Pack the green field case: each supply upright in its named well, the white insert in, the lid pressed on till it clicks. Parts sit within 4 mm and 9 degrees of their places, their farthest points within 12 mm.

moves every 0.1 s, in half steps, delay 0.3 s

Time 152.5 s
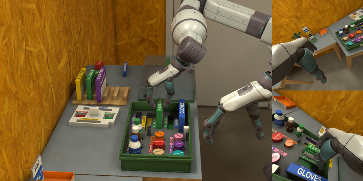C526 R521700626499600500400499508020t521538653i530578654m506578654e565626737 L566660504501600500600499504119t521514652i530370654m506370654e685656461

R500498500m500502500
R498488500t500499500e504486500
R496476502500498500500t500498500i500502500m500502500
R489460511502492500500t500495500i500505500m500505500
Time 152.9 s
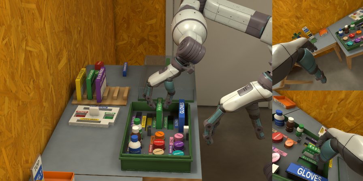C526 R521700626499600500400499509027t521534653i530582654m505582654e565626737 L566660504501600500600499504119t521514652i530370654m506370654e685656461

R478450523504486500500t500491500i500508500m500508500
R461448539504476500500t500489500i500510500m500510500
R448454555506468500500t500489500i500511500m500511500e536496559
R442468562506464500500t500489500i500511500m500511500e536502557
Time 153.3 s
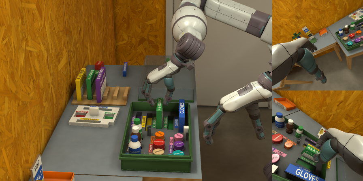C526 R520695627499600501400499506032t521532653i530584654m505584654e566624739 L566660503501600500600499504119t521514652i530370654m506370654e685656461

R442478560506464500500t500488500i500511500m500512500e532512554
R442488560506464502500t501488500i500511500m500511500e529520550
R442492558506464502500t501488500i500512500m500511500e525520544
R442496560506464502500t500489500i500512500m500511500e522522538
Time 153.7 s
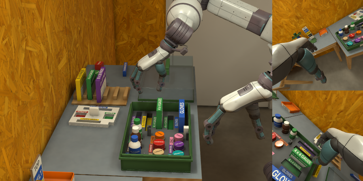C526 R509686637498600505401499484058t521519653i530597654m505597654e573622749 L566660504501600500600499504119t521514652i530370654m506370654e685656461

R442498560506464504500t500489500i500511500m500511500e520522533
R444500560506464504500t500488500i500511500m500512500
R444498560506464504500t500488500i499509500m500511500
R442496560506464504500t500490499i499508500m500510500
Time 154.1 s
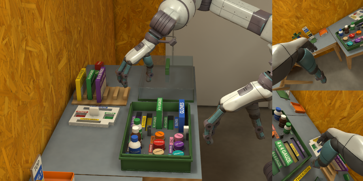C526 R498683648496600509408500461083t522506653i530610655m505610654e578626758 L566660503501600500600499504119t521514652i530370654m506370654e685656461

R444500560506464504500
R444498560504464506500i500503500e505522512
R444500560504464506500
R442498560506464506500
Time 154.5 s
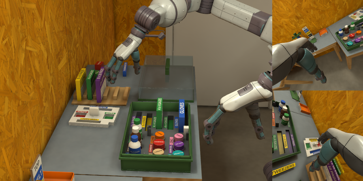C526 R484683663490599512424500435115t521490653i530625655m505625654e581632764 L566660504501600500600499504119t521514652i530370654m506370654e685656461

R444500560506464506500
R444500560504464506500
R444500562504464506500e477522480
R442502562506464506500e478516474
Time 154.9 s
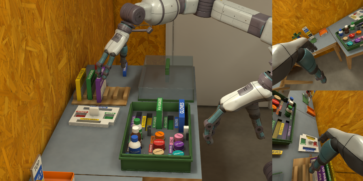C526 R471682676483598511444499417119t521487652i530627655m505628654e580638765 L566660504501600500600499504119t521514652i530370654m506370654e685656461

R444504560503466508500
R448510555504468506500
R453512549504472506500
R463516538504478506500
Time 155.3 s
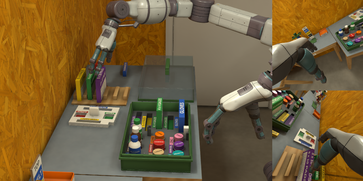C526 R459682689476597507468499405119t521487652i530626655m505628654e576643761 L566660504501600500600499504119t521514652i530370654m506370654e685656461

R474520528502484504500
R485518517502490502500
R493518508
R498512502
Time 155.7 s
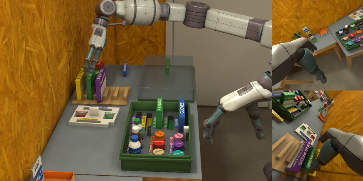C526 R449685699470595503489499401119t521487652i530626655m505628654e570648754 L565660504501600500600499504119t521514652i530370654m506370654e685656461

R500506500
hold
hold
hold
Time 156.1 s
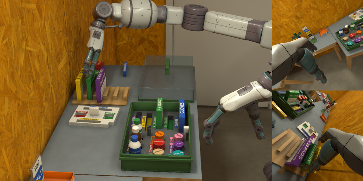C526 R446689701469595502494500400119t521487652i530626655m505628654e568650751 L565660504501600500600499504119t521514652i530370654m506370654e685656461

R502516502
R502532502e502510506
R502544502e503514508
R500544500i501500500m501498500e504516506
R500536500t500503501i500497500m501495500
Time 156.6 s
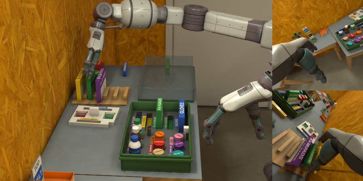C526 R447690701469595502493500400119t521487652i530626655m505628654e568651752 L566660503501600500600499504119t521514652i530370654m506370654e685656461

R500524500i500497500
Rt500503501i500499499m500495500
Rt500505500i500503498m500495500
R500500500t500505500i500505498m500495500
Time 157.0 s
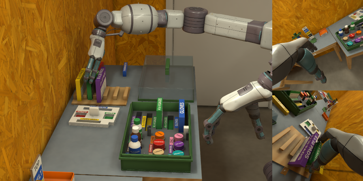C526 R447699701469595502493500400117t521488652i530624655m506626654e569654753 L565660504501600500600499504119t521514652i530370654m506370654e685656461

Rt500501500i500510497m500499500
Rt500501501i500507498m500499500
Rt500503501
Rt500505501i500502499m500498500
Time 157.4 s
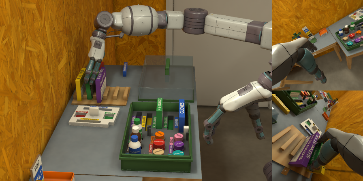C526 R447700702469595502493500400107t522492653i530618657m506622654e569655753 L566660504501600500600499504119t521514652i530370654m506370654e685656461

hold
Rm500496500
hold
R500496500
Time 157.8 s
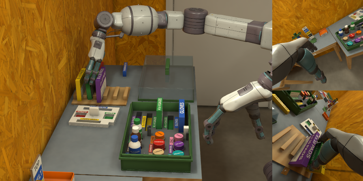C526 R447700702469595502493500400107t522494654i529621656m506622654e569655753 L566660504501600500600499504119t521514652i530370654m506370654e685656461

R500490500t499502501
R500476498
R500466498
R500468500
R500478500
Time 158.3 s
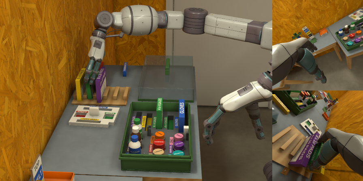C526 R447699702469595502493500400106t522494654i529618657m506621654e569654753 L565660504501600500600499504119t521514652i530370654m506370654e685656461

R500490500
hold
hold
hold
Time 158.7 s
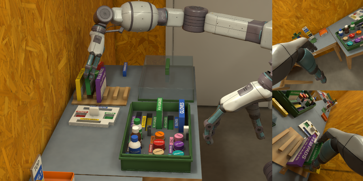C526 R447693701469595502493500400107t522493654i529618657m506621654e569652752 L566660503501600500600499504119t521514652i530370654m506370654e685656461

R500490500
R500476500
R500456500e496474494
R500438500e499464492
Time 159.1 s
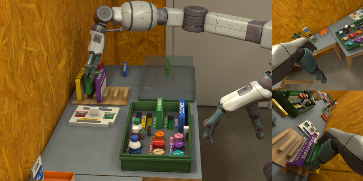C526 R447693701469595502493500400106t522493654i529618657m506621654e569652752 L566660504501600500600499504119t521514652i530370654m506370654e685656461

R504414496e499456490
R515406489e504456496
R536418466
R560450446502498502500
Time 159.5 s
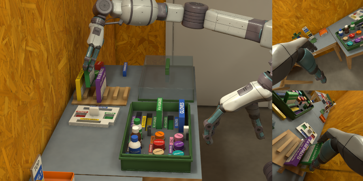C526 R447682701469595502493500400106t522493654i529618657m506621654e568647751 L565660504501600500600499504119t521514652i530370654m506370654e685656461

R575474435
R583492431e539492551
R583500429
R581500427498498502500
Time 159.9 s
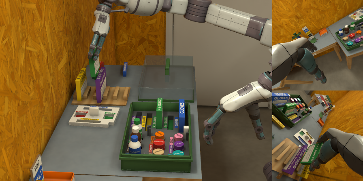C526 R456667693468595503494501400106t522493654i529618657m506621654e572640754 L565660503501600501600499504119t521514652i530370654m506370654e685657461

R581504427
R583502427e524490524
R583502429498498500500
R583500429
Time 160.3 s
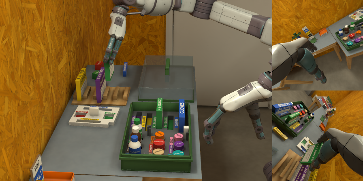C526 R474667678466594503494501400106t522493654i529618657m506621654e579639764 L566660504501600501600499504119t521514652i530370654m506370654e685656461

R581504429500498500500
R581502427e506486502
R581502427500498502500e506478500
R583500427
